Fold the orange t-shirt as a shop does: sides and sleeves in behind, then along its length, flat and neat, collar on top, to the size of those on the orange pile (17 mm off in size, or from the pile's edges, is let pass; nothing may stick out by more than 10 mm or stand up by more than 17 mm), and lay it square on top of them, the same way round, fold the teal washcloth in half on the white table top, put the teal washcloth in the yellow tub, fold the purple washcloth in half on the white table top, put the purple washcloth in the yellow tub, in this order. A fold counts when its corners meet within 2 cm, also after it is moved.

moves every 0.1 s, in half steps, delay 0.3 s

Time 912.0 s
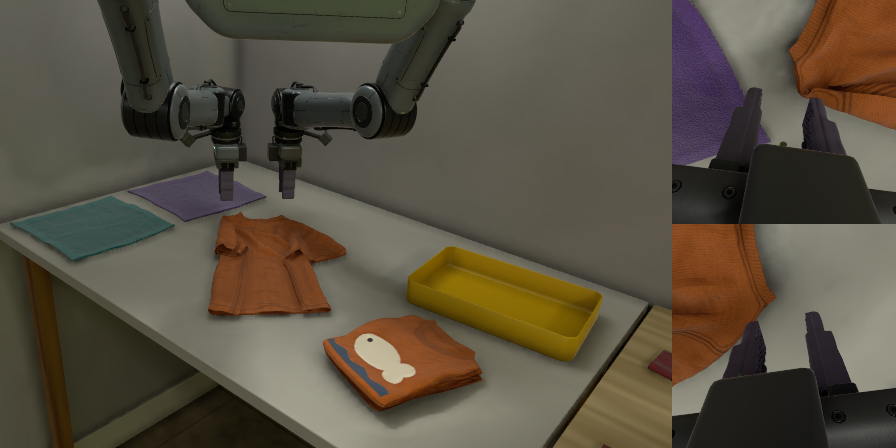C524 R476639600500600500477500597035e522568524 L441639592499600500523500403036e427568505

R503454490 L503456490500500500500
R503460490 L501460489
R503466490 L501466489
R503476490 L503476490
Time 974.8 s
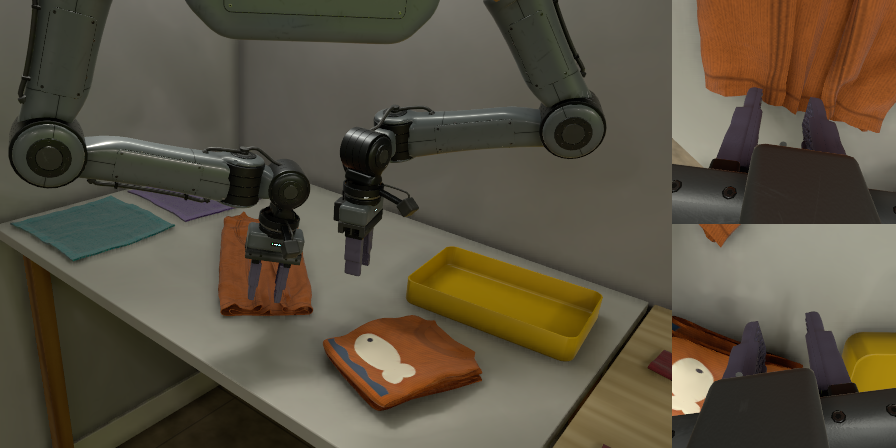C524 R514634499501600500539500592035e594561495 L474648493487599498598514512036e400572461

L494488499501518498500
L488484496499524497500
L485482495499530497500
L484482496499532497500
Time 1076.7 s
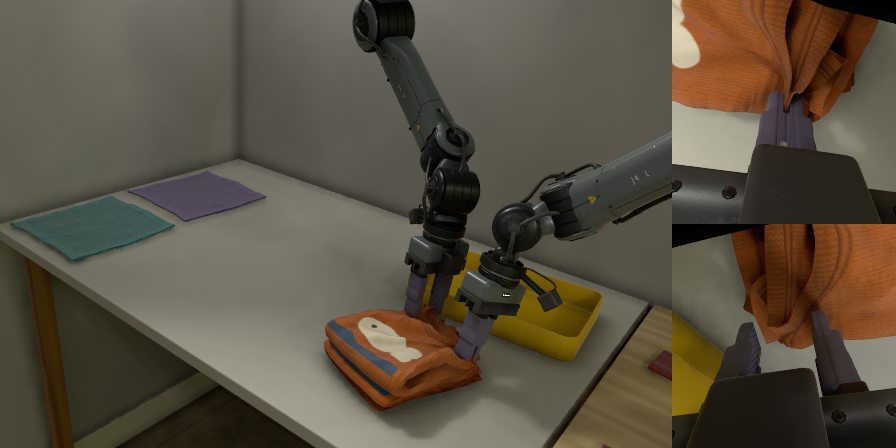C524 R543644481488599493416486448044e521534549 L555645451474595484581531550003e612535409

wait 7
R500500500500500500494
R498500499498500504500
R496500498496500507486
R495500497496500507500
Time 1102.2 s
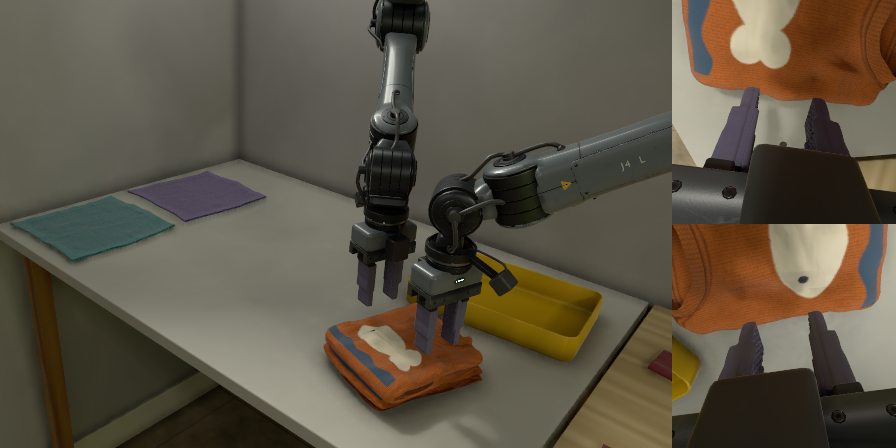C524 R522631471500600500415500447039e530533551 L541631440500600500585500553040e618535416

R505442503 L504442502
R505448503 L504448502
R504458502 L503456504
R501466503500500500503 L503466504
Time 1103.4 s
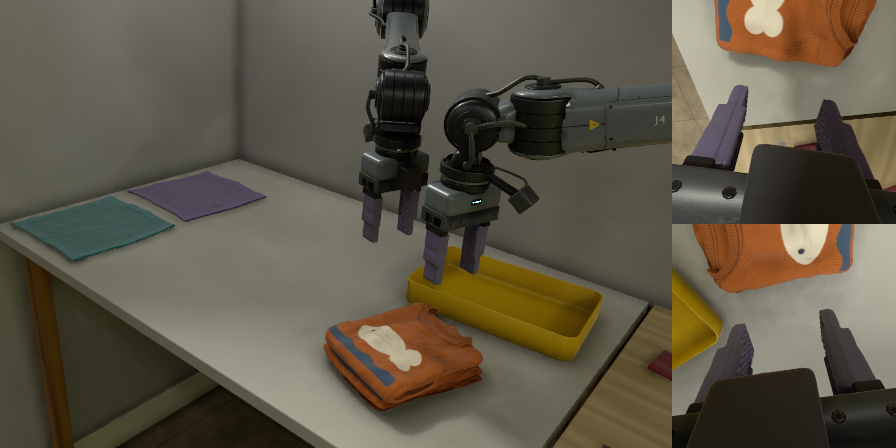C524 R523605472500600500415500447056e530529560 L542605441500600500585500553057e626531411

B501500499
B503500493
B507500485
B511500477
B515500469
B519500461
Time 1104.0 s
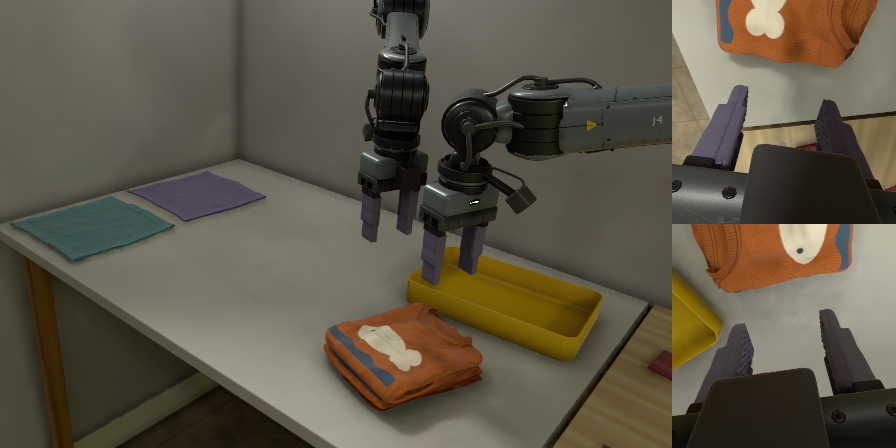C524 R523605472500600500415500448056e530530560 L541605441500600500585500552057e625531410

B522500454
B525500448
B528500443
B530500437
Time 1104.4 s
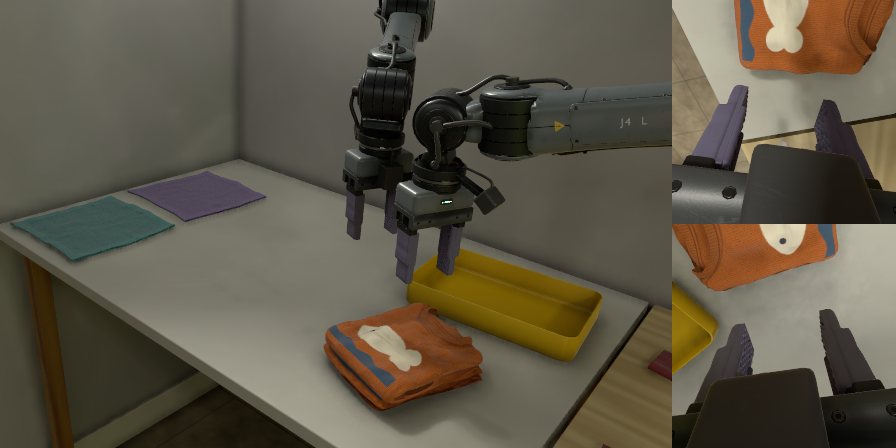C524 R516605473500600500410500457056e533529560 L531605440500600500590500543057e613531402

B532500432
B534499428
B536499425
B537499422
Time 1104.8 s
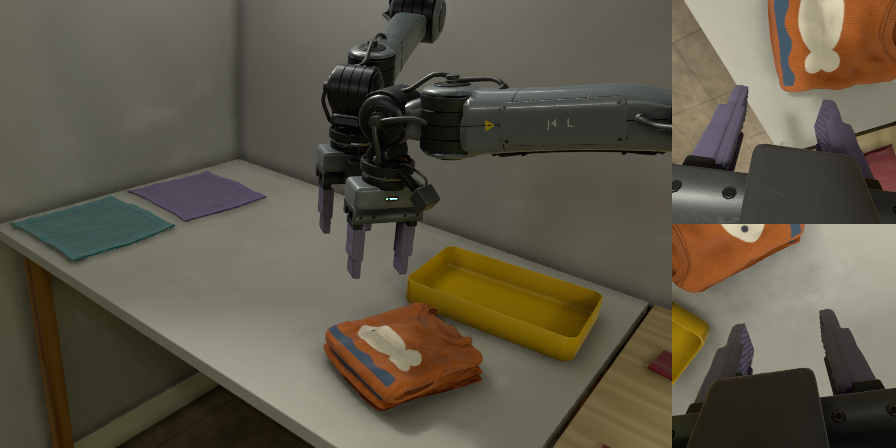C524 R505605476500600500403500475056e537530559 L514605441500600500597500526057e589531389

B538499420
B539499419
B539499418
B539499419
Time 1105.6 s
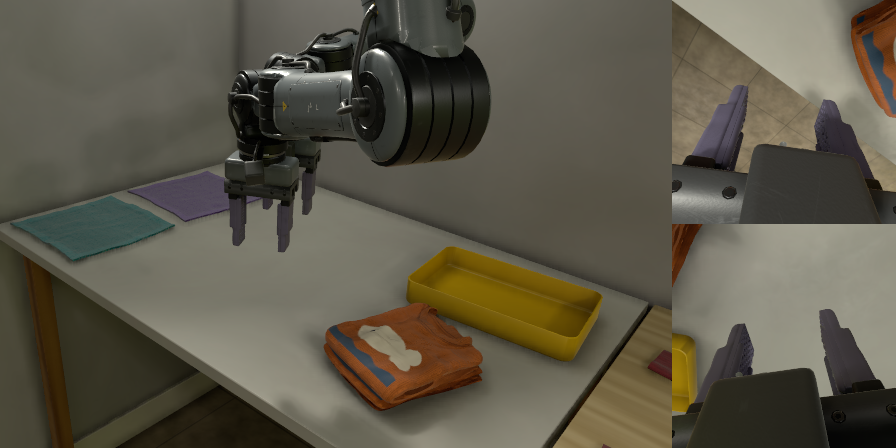C524 R480605496500600500403500526056e549530551 L470605461500600500597500474057e505531379

B532499434
B529500438
B526500444
B524500450
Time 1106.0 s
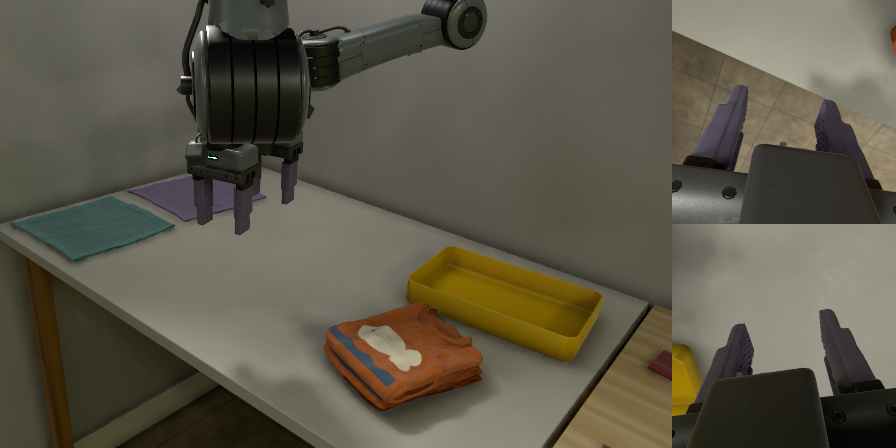C524 R474605506500600500410500544056e552530547 L458605474500600500590500456057e479531385

B521500457
B518500463
B514500471
B510500479
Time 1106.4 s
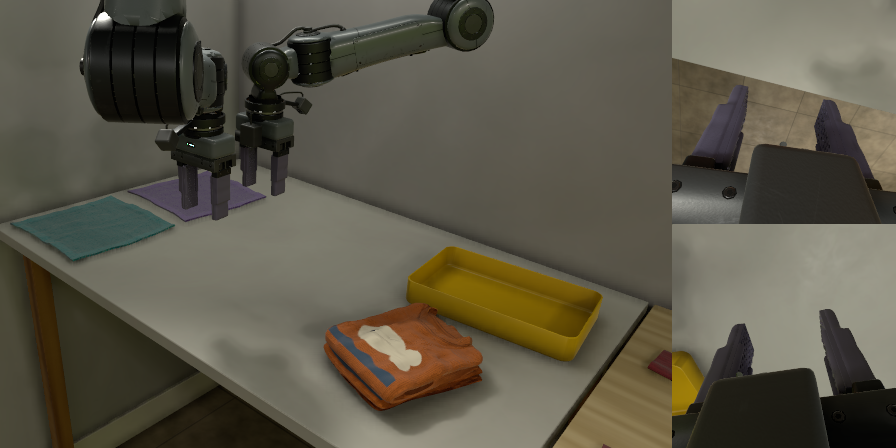C524 R469605517500600500420500560056e555530542 L448605488500600500580500440057e450531399

B506500487
B502500494
hold
hold
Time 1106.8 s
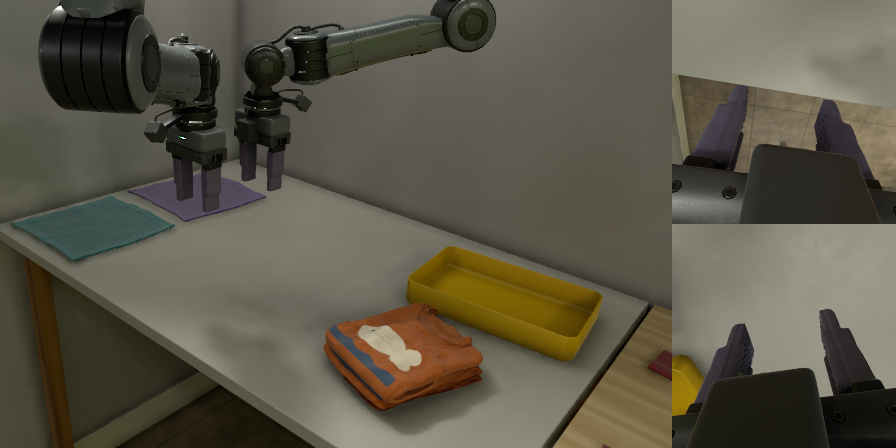C524 R469605521500600500424500565056e555530541 L445605494500600500576500435057e441531405

hold
hold
hold
R495500506 L494500504
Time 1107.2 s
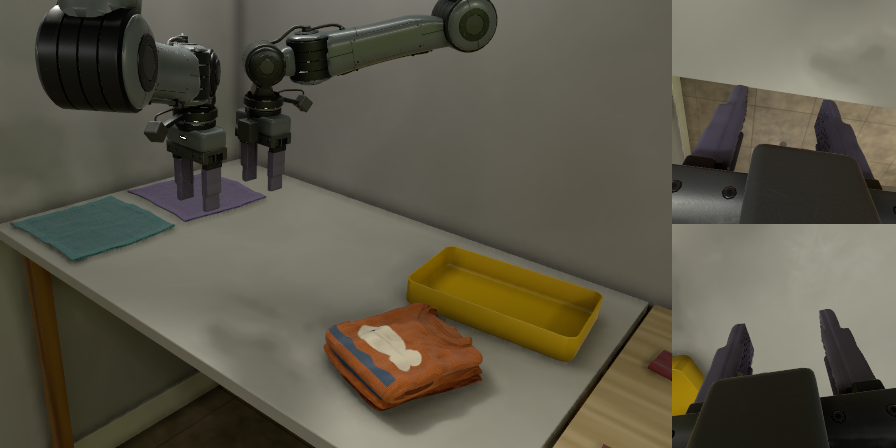C524 R469605521500600500424500565056e555530540 L445605494500600500576500435057e440531405

R486500513500500500497 L484500510500500500497
R474500525 L468500519
R460500538502500501500 L452500527502500501500
R445498551 L438498538
R435498561501500503500 L426498543501498503495
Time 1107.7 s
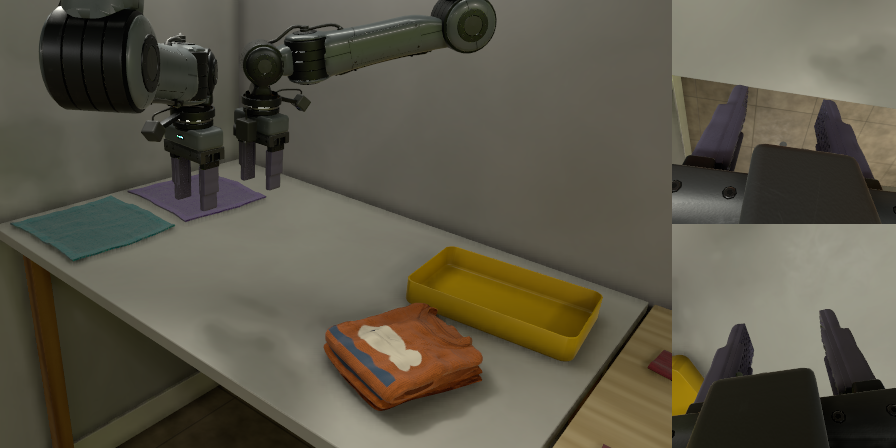C524 R467605523500600500424500565056e554531538 L443605495500600500576500435057e443532407

R431498566501500503495 L417498548
R431498566504498502493 L415498548503500504497
R430498567504498502500 L416498549
R430498567501500503497 L416500549501500503500
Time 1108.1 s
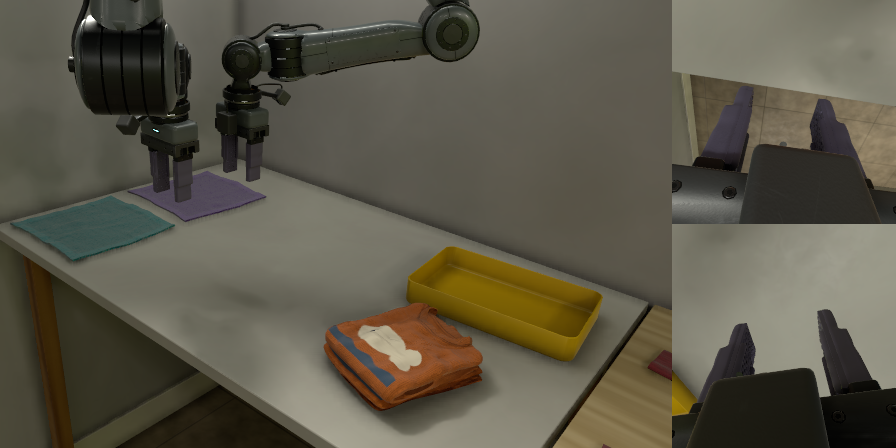C524 R456605533499600500424499565053e546534533 L430605503500600501576501435049e445534414

R430498567501500503500 L416500549501498503500
R430498567504498502497 L416498549501498503495
R430498567 L416498549503500504500
R429498569501500503500 L416498549503500504497
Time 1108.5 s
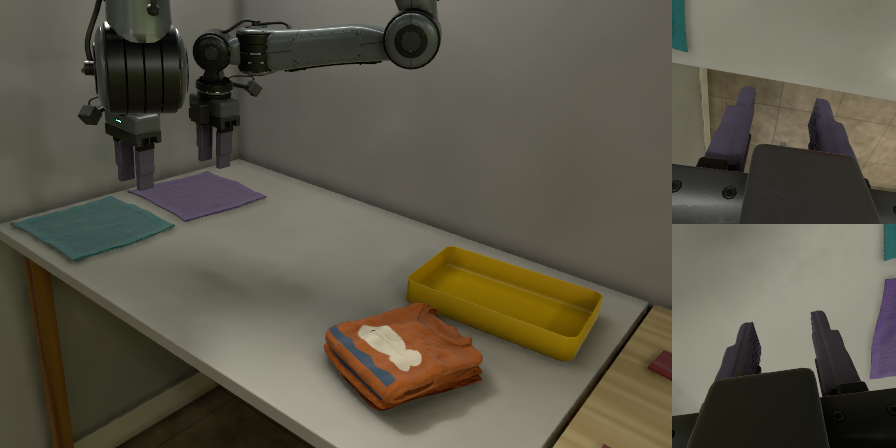C524 R441604548497600502424497565043e531537532 L412604513498600502576503435046e443537428

R431500566501500503500 L418498546
R434500563504500502496 L422498548
R446498553 L433498540502498501500
R458498543501500503500 L447498529503498504500
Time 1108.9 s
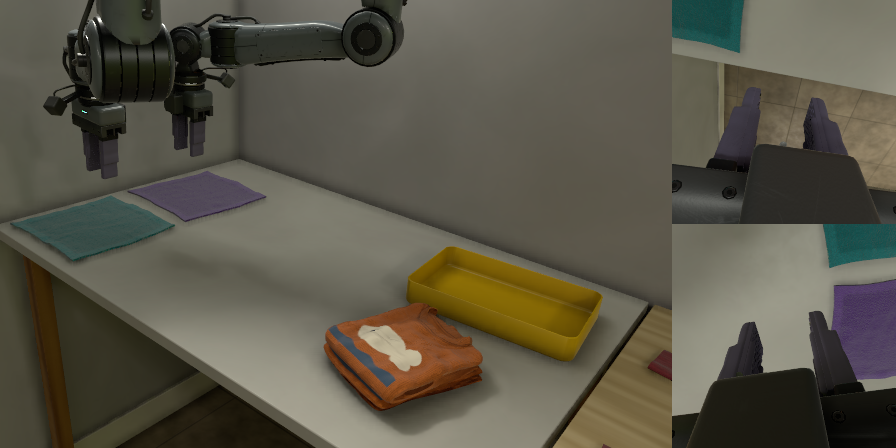C524 R423604565496600503423495564040e509537540 L391604526496600503577505436038e433537446

R470500527 L466500518501500503500
R483500516 L480500512500500500497
R492500507 L491500504
R499500502
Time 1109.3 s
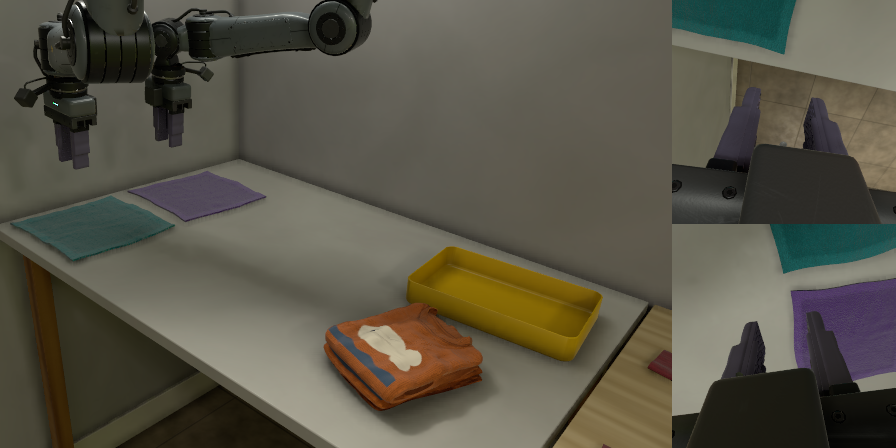C524 R413604575495600504423494564036e500535545 L378604533495600504577507437038e427535454

hold
hold
hold
hold
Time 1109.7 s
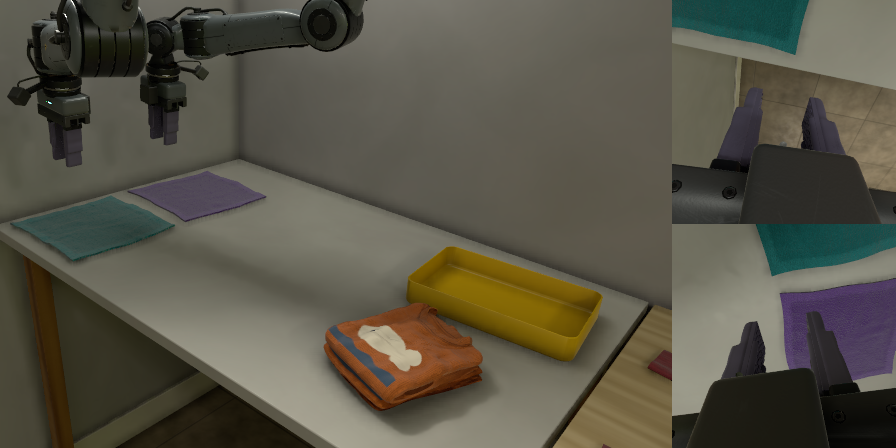C524 R410604577494600504423493564036e497534546 L376604535495600504577507436035e425534456

R500504500 L500504500
R500512500e502514496 L500514500e504514500
R500526500e502530496 L499526502e504530500
R501540498e501540498 L502538501e503540499
R500548500e499542502 L500548500e498542499
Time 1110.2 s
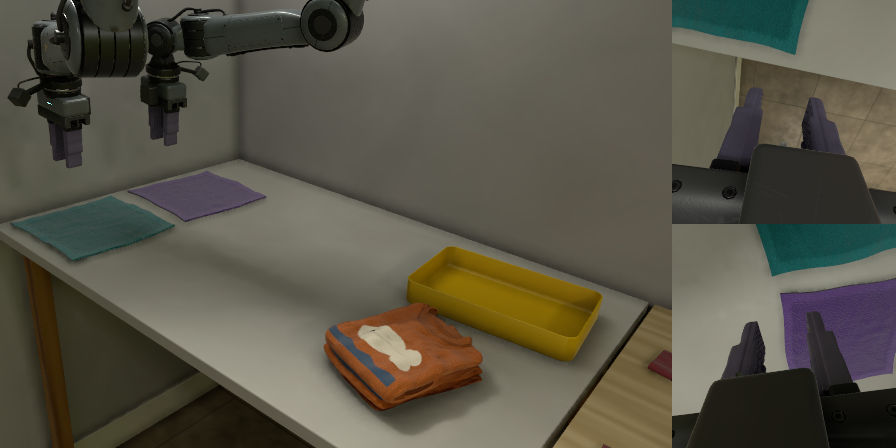C524 R410605577494600504423493564036e497534546 L375605535495600504577507437035e425534456

R500552500e499542502 L500554500e498542499
R500548500e500542500 L500546500e500542500
R500540500e500542500 L502540501e501542498
R500540500e502542501 L500542500e501542498
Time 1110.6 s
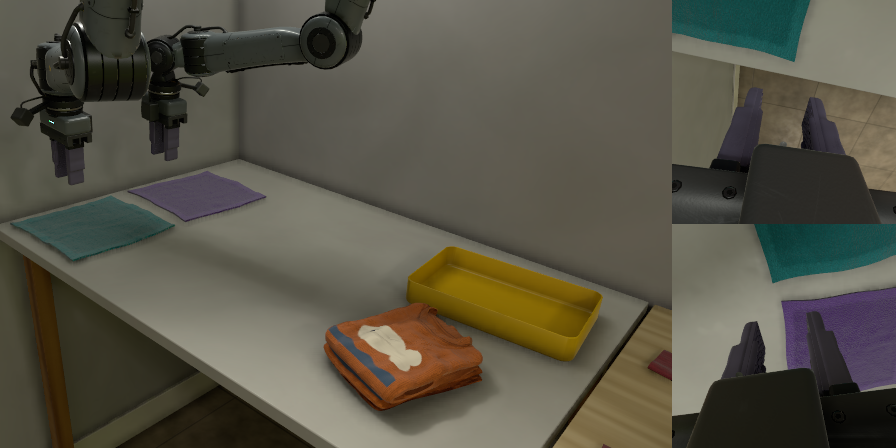C524 R410616577494600504423493564036e497544546 L375616535495600504577507437035e425544457

R502542501e502542501 L500540500e500542500
R500542500e500542500 L500540500e500542500
R500542500e500542500 L499542502e500542500
R500542500e500542500 L500542500e500542500
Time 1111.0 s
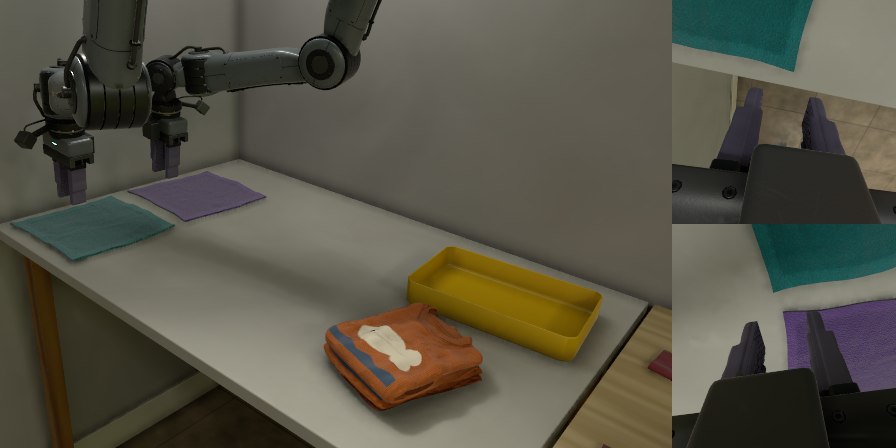C524 R410625577494600504423493564036e497553546 L376625535495600504577507437035e425553457

R500540500e501542498 L500540500e501542498
R500534500e501542498 L500534500e502542496
R500522500e502536496 L500522500e504536497
R500508500
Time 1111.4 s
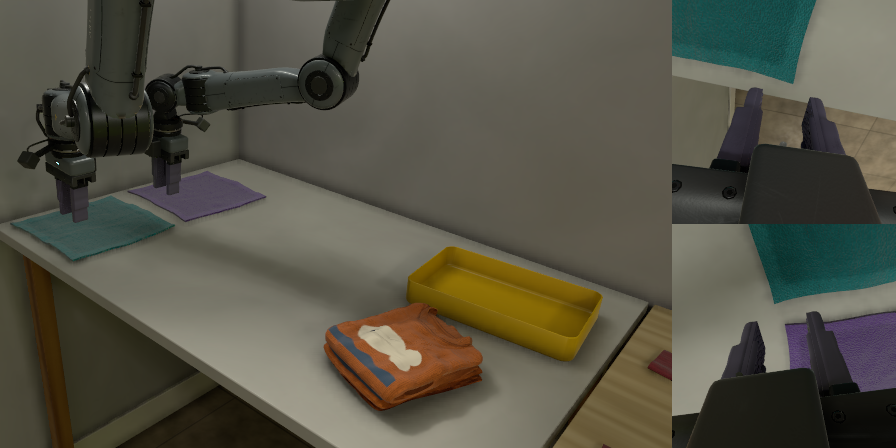C524 R410633577494600504423493564036e497560546 L376633535495600504577507437035e425560457

hold
hold
hold
hold
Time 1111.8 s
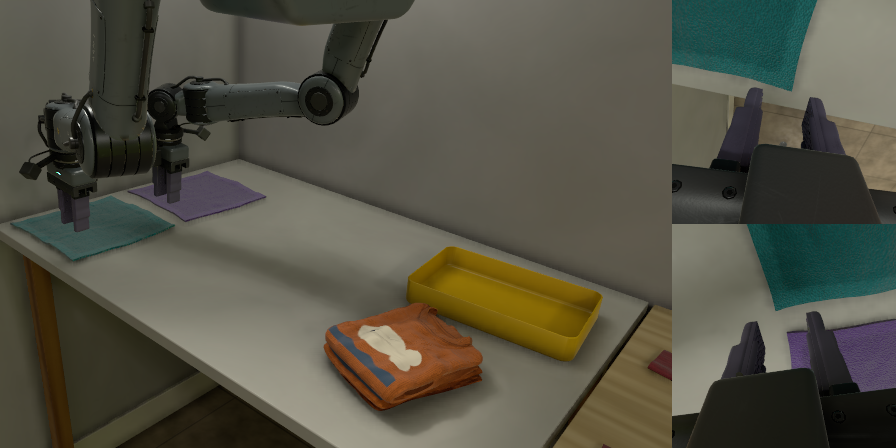C524 R410637577494600504423493564036e497567546 L376637535495600504577507436035e425567456

R500504500 L500504500
R500508500 L500508500
R500514500 L498514499
R502520501502500501500 L498520499501500503500
R503528499 L500528500
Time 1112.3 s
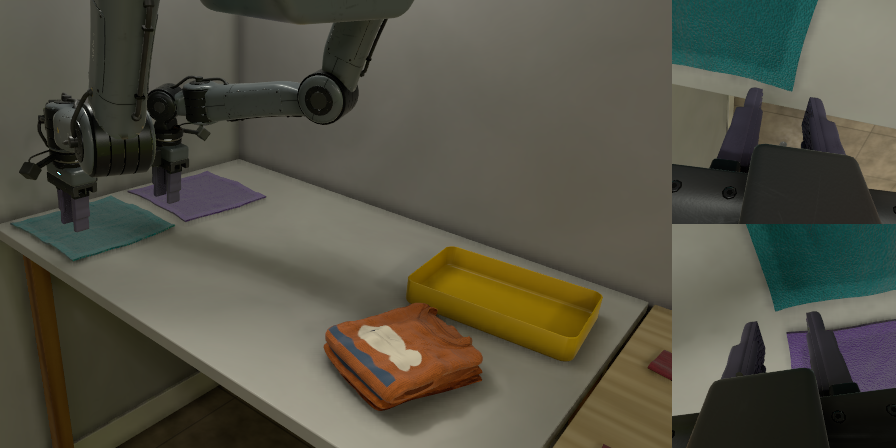C524 R410637577494600504423493564036e497567546 L376637535495600504577507437035e425567457

R502534496 L501534498
R501534498 L499536497
R500534500502498501500 L498536499502500501500
R500534500 L500536500
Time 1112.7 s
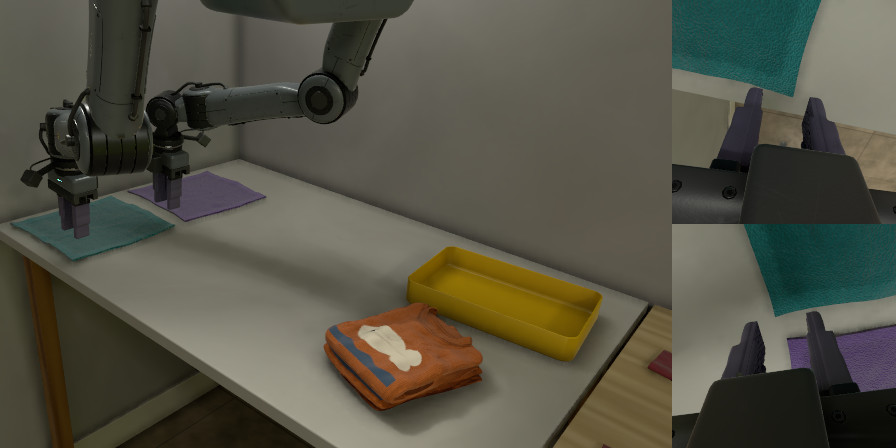C524 R411642577494600505423492564036e497567547 L376642535494600505577508437035e424567457

R501534498 L501534498
R499528497 L500528500
R501522498 L500522500
R500516500502500501500 L500516500502502501500
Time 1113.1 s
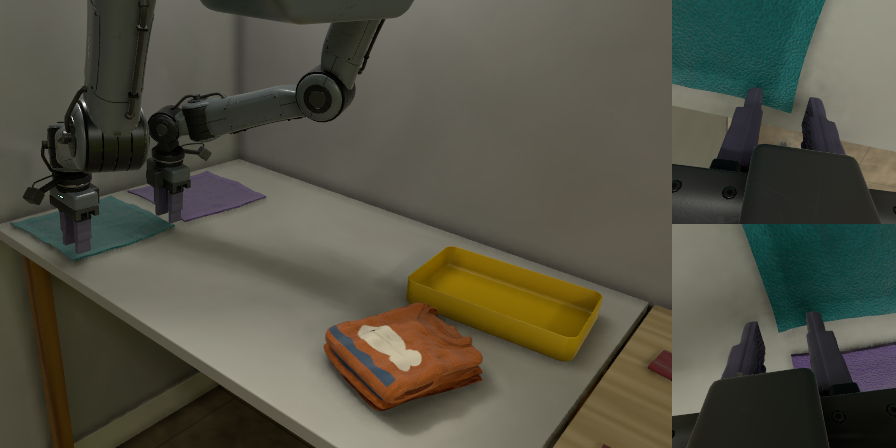C524 R411650577494600506423492563036e496566548 L375650534494600505577508437035e423566458

R500510500 L500510500
R500504500
hold
hold
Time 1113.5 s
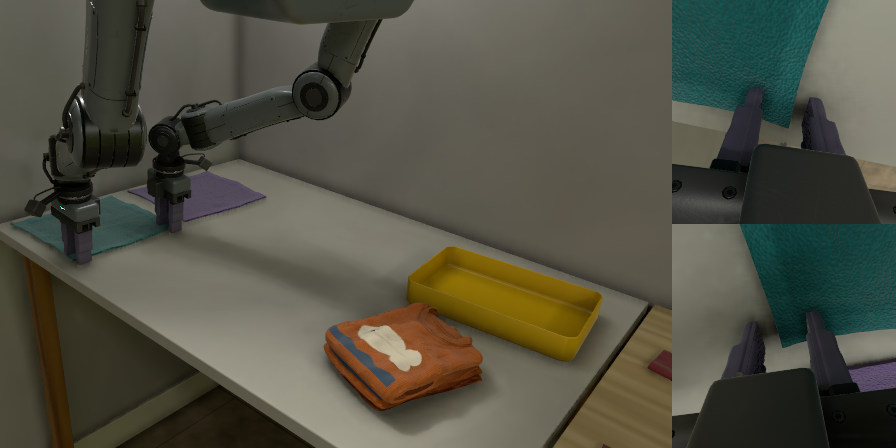C524 R411655577494600506423491563036e494565549 L375655535493600506577509436035e421566459

hold
R500502500500500500494 L500502500499500502496
R496502503 L497502501
R495504504501500503489 L494504504502500501491
R493504505 L493502505
R492502507503502504489 L490502506503498504485
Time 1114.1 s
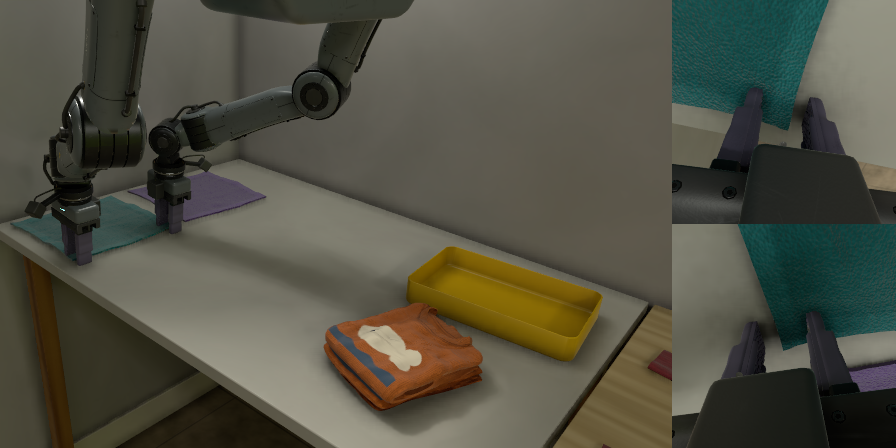C524 R411655577494600506423491563037e494565549 L375655535493600506576509436035e421566459

R492502507 L492500507
R498504504504500502493 L496502503503500504494
R496502503 L495502504
R495504504503500504496 L496504503501500503495
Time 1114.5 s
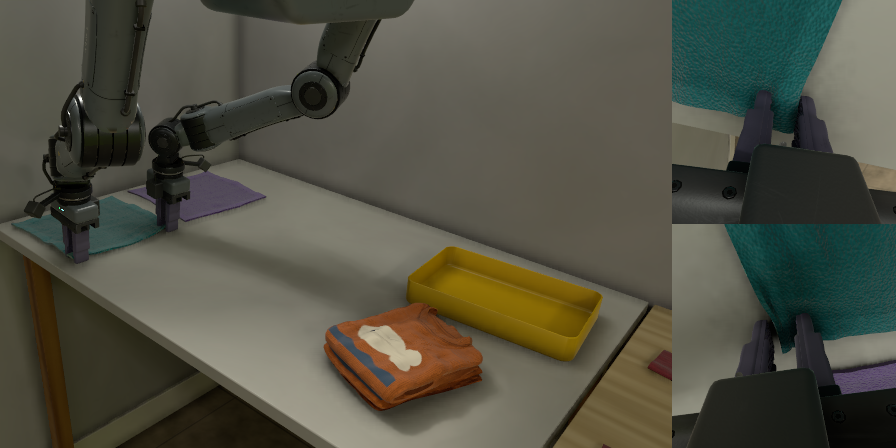C524 R409655578492599507423489563021e494565550 L374655536492599507576511436021e421565460

R495504504 L495502504503500504500
R498504504502500501497 L497504501503500504497
R498504504502500501500 L497504501
R501504503503500504500 L500506500502500501500
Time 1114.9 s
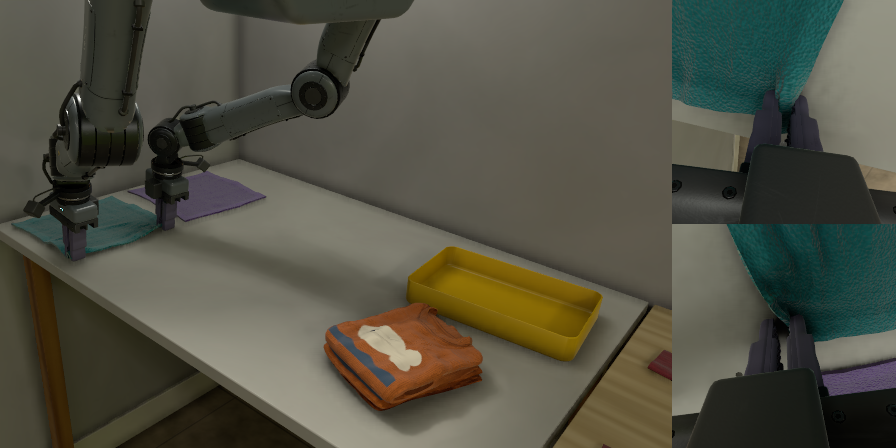C524 R408655579489599509423486563010e494565550 L373655537489599509576514437009e420565459

L500506500
L501504498
hold
R502506501
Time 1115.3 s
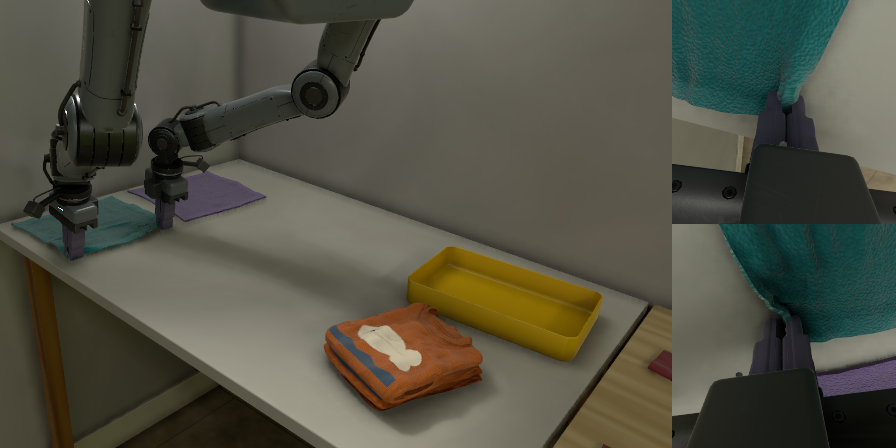C524 R408655579488599510424484563005e494565550 L372655537488599510576516437005e420565459

hold
L500506500
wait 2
L501504498
hold
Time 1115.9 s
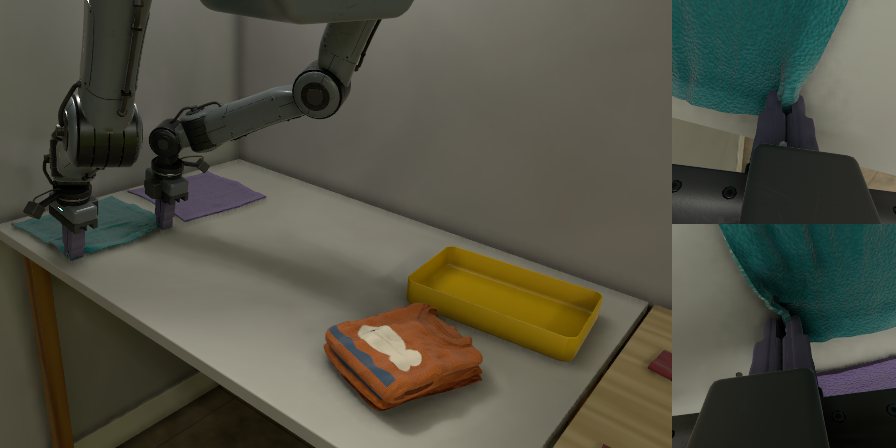C524 R408655579487599510424484563005e494565550 L372655537488599510576516437005e420565459

hold
L501506498
hold
hold
hold
R503508499 L501504498
R503506499
L501506498
hold
hold
hold
hold
hold
hold
hold
L501504498
hold
R503508499 L501506498
hold
R503506499
hold
hold
hold
hold
hold
L501504498
hold
L501506498
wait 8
L501504498
hold
L501506498
hold
hold
hold
hold
hold
hold
R504504500 L504502497
R505500498 L504498497499500502500
R508494497502502501500 L505492496501500503500
R510488494503502504500 L508486493504500505500
R512486490504500505495 L512486490504500505500
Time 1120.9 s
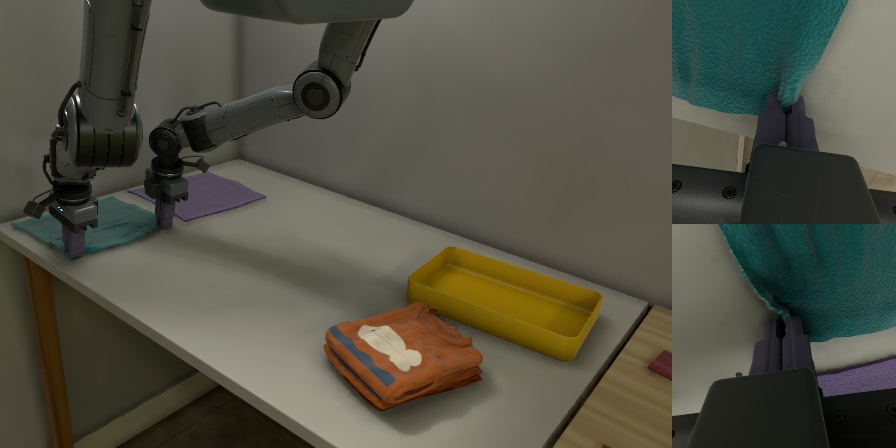C524 R408655579487599511424483563005e495565550 L372655537488599510576516437005e420565459

R515488488504500505500 L516488486504500505500
R522490484504500505500 L522490484504500505500
R528492476503500504500 L531494480503500504500
R534496473503500504500 L535496471502500505500
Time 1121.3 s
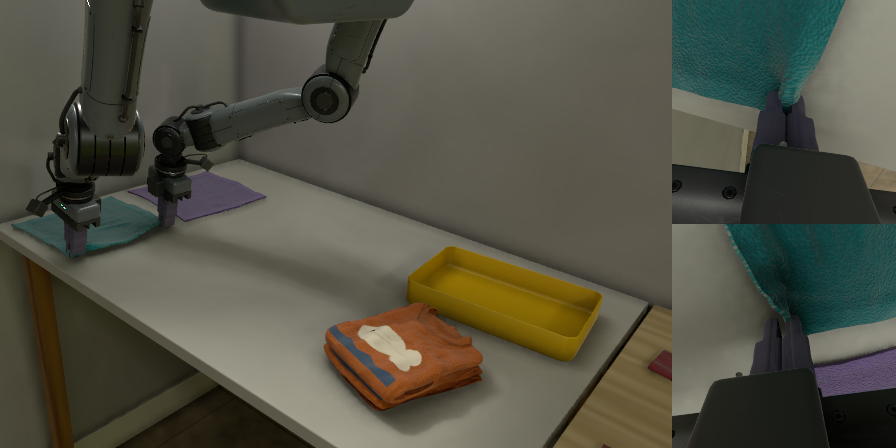C524 R410653578485598513424481563004e499567549 L374653536485598512575520437005e422567454

R540496471503500504500 L539496468504500505500
R544496466503500504500 L545496465503500504500
R546498463503500504500 L548498464503500504500
R548498464 L547498466
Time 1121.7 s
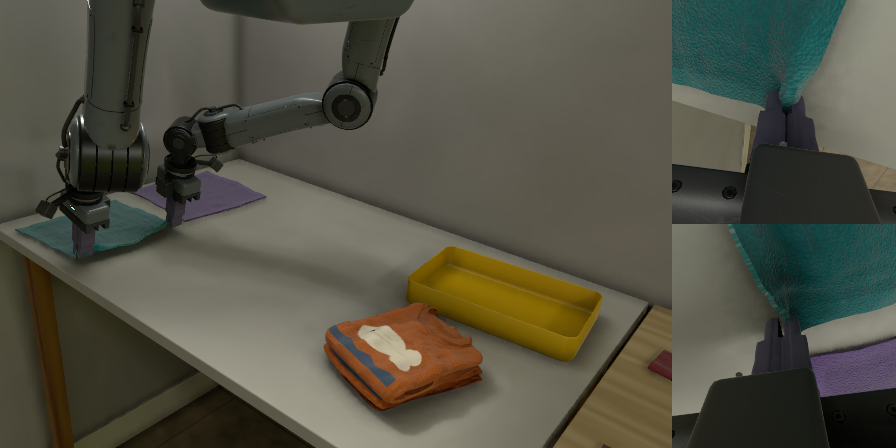C524 R416651573482597516425476562003e513569547 L381651530481597515574525438005e428570441

R548498464502500501500 L545500465
R545500465 L544500466
R541500467 L544500466
R541500467 L542500465e516496459
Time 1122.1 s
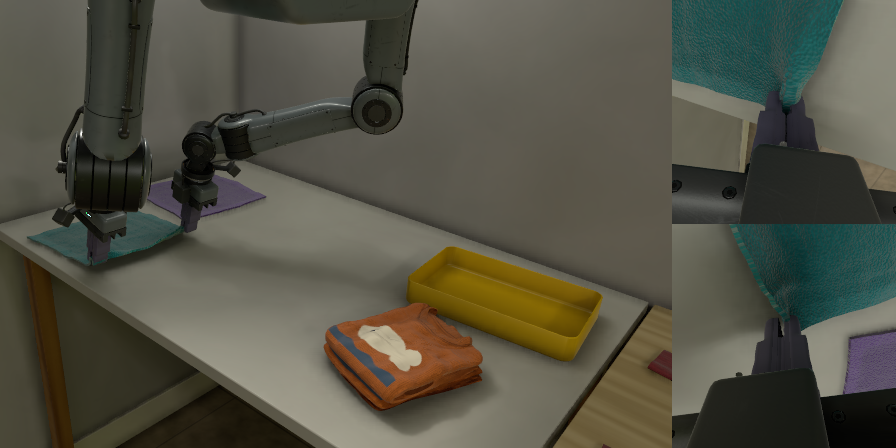C524 R426650565480597517426474562003e523570546 L390650523479596517574527439005e431570432

R541500467 L544500466e516494461
R543500468 L543502468e508492462
R543500468e540492496 L541502467e506492462
R541502467 L541500467e505492464
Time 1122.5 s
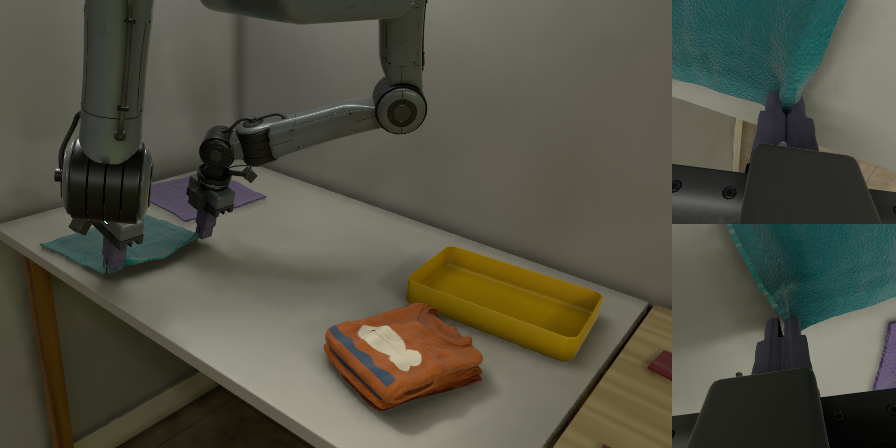C524 R435650558480596517426473562003e533569546 L400650515479596517574527439005e434569423

R542502465 L544500466e502490465
R541500467 L543500468e501490467
R542500470 L541500467e500490469
R543500468 L541500467
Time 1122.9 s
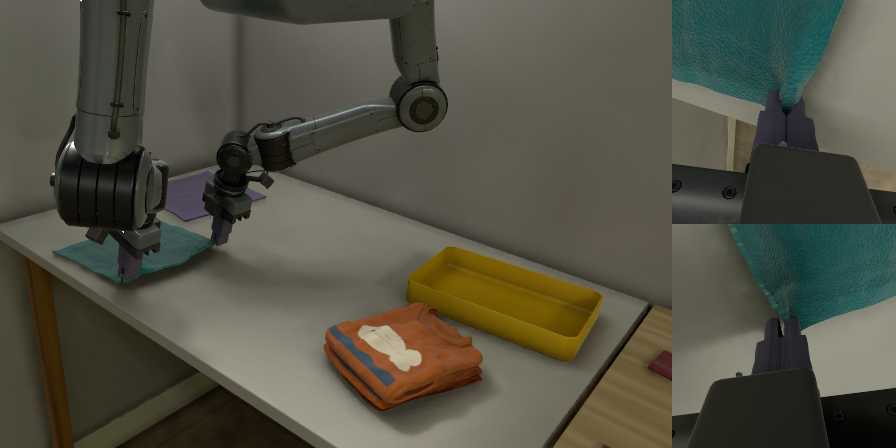C524 R445650550480596517426474562003e541567546 L410650508479596517574527439005e436568414

R541500467 L541502467
R540500471 L540502471
R536500473 L536500473
R530500477 L530500477
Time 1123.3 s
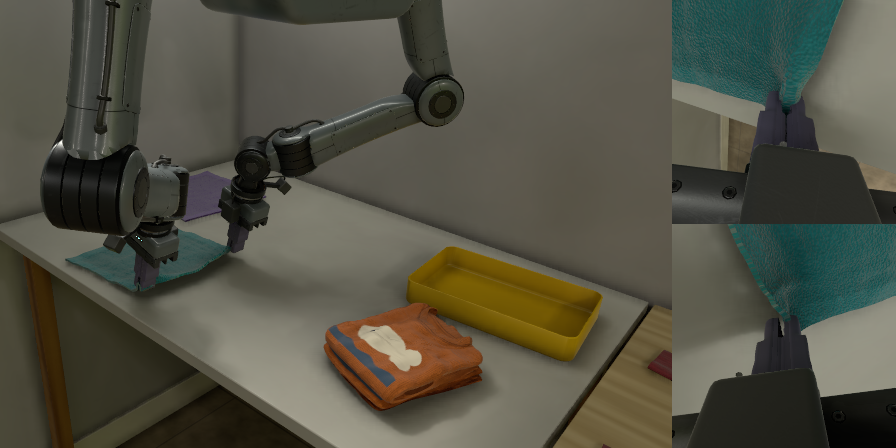C524 R455650542480596517426473562003e549564549 L420650500479596517574527439005e435565406

R524500479 L526500480
R520500483 L522500484
R517500489 L515500488
R511500492 L511500492
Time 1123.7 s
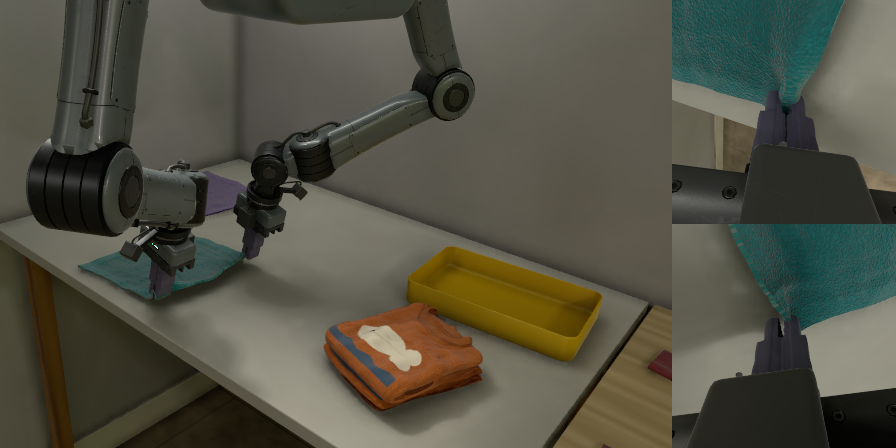C524 R462650537480596517426473562003e552563550 L427650494479596517574527439005e435564403

R506502496 L505500496
L503500499
hold
hold
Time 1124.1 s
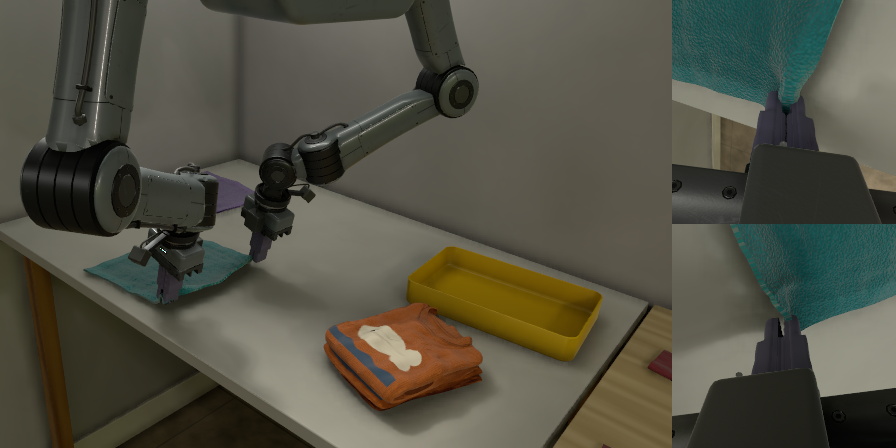C524 R466650534480596517426473562003e554562551 L431650491479596517574527439005e435563401

hold
R500498500
R497494501 L496496503
R493490505 L493492505
R489488508498498499500 L490488506498500499500
